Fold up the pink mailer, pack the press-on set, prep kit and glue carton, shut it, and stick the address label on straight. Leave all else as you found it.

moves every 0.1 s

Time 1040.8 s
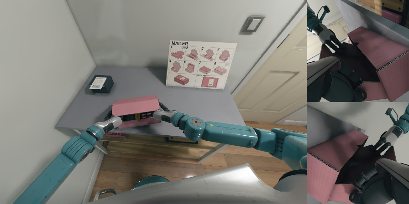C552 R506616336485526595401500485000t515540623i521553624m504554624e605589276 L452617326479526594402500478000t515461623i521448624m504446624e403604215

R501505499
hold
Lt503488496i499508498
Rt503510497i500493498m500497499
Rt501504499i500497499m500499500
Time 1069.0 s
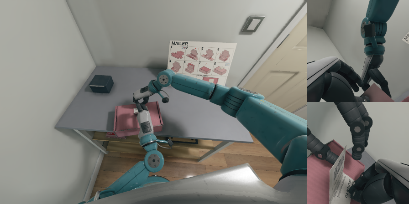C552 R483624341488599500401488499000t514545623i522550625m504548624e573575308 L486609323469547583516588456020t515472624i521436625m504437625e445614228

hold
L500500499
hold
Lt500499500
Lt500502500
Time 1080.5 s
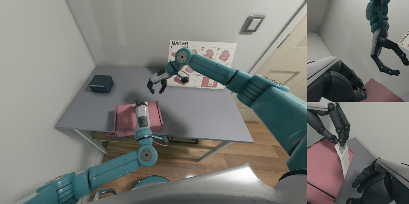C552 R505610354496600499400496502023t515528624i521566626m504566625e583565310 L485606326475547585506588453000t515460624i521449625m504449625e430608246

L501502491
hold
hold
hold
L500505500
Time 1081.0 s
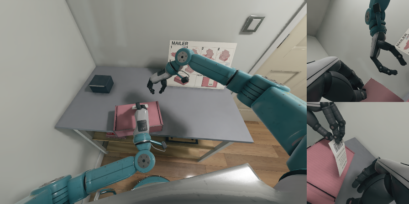C552 R505610354496600500400496502023t515528624i521566626m504566625e583565310 L485606324476546586502588453000t515460624i521449625m504449625e428609245

R498501498 L500510499
R485503490e497499501 L501514495
R472506480501500500500 L501516490
R465507475 L501518488
R465508474 L501519489
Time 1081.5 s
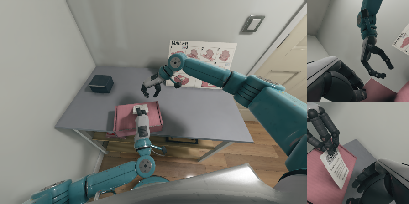C552 R495612347496600500400496502023t515528624i521566626m504566625e580566310 L485614321476546586503588453000t515460624i521449625m504449625e428610242

R466512474 L502520491
R469517476500500500500 L501518493t501487496m501505498e501501497
R481521485 L501512496
R493522495
R500517499
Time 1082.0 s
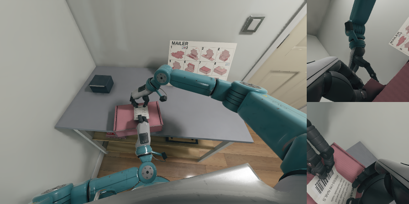C552 R483621338497600500400497502023t515528624i521566626m504566625e573571310 L486621317476546586502588453000t515460624i521449625m505449626e429611240

R501509500
R500505500
R500504500
R501503500
R501504500
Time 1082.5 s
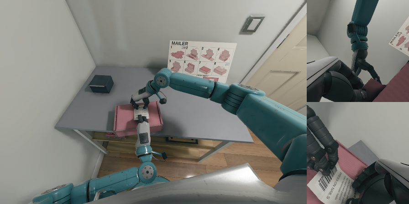C552 R483624338496600501400496502023t515528624i521566626m504566625e573573309 L486621318476546586502588453000t515460624i521449625m505449626e429611240

hold
hold
hold
R500504500500500496500
R499505500500500493500
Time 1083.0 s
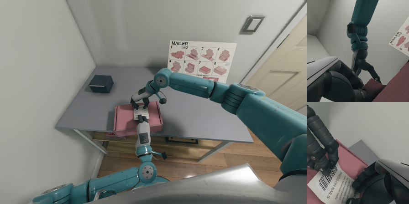C552 R483624338499600501400499502023t515528624i521566626m504566625e572572310 L486621318476546586502588453000t515460624i521449625m505449626e429611240

hold
hold
hold
R502500500500500500500
R502495500500500502500
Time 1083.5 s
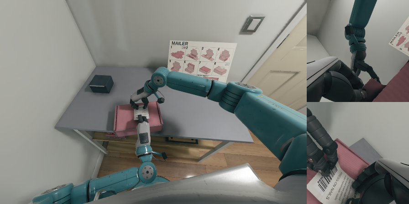C552 R483624338502600501400502502023t515528624i521565625m504566625e571571310 L486621318476546586502588453000t515460624i521449625m505449626e429611240

R502491498500500503500
R502490494500500502500
R503494481500500502500 L500501500
R504499472e516501496 L499502501
R504504477 L500502501
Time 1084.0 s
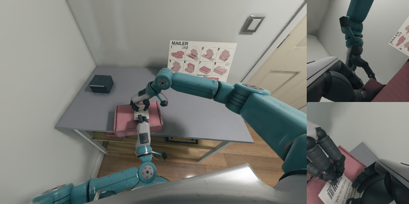C552 R484621331498600501400498502023t515528624i521566625m504566625e577572309 L486621318476546586502588453000t515460624i521449625m505449626e429611240

R502508490 L500502501
R500509498
R500507500
R500504500
R500504500
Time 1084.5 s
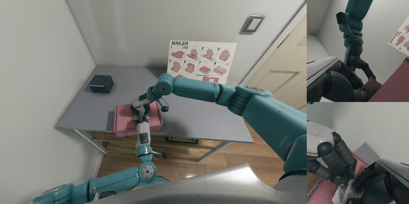C552 R485624328498600501400498502023t515528624i521566625m504566625e578573308 L486622318476546586502588453000t515460624i521449625m505449626e429611240

R500503501
R500503500
hold
R500503500
Rt500501500
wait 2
R500504500500500498500 L500498500t500493498i500503499m500503499
R500504499500499496500 L500497501t501500500i500501500m500501500
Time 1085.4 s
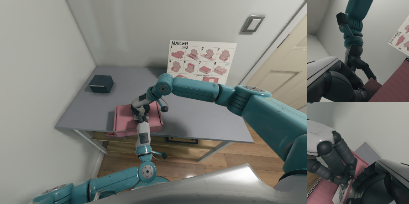C552 R484624328499600501400499503023t515528624i521566625m504566625e577573308 L486622318476546586502588453000t515460624i521449625m505449626e429611240

R500504499500499496500 L500497501t500501500i500499500m500499500
L500497501t500501500i500498500m500498500
Lt500501500i500497500m500497500
Lt500502499i500497500m500497500
Lt500505499i500494500m500492499
